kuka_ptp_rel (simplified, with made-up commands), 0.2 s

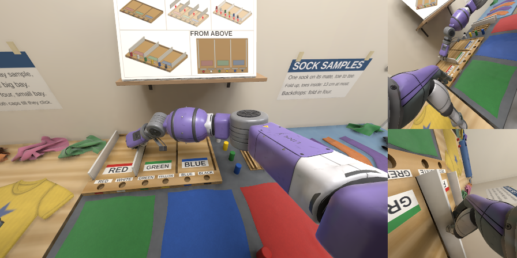R joints 104 26 -89 73 67 -32 -37, 690 -28 72, 60 -12 -79, 18 98 -1, 2, tips 17 38 124, 22 55 125, 5 54 125, -11 48 120. L joints 56 99 -26 123 114 -53 -27, 400 300 202, 0 0 -100, -64 77 0, 96, tips 15 12 123, 21 -106 124, 4 -106 125, -13 -107 122. Torso joints 398. Base. Head -28 36. Camera 174 -41 494, 71 -38 -59, -47 -88 0

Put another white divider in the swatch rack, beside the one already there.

R: PTP_REL {A1 -0.11, A2 -0.01, A3 0.09, A4 0.01, A5 -0.40, A6 0.11, A7 0.50}
R: GRIP(0.0)
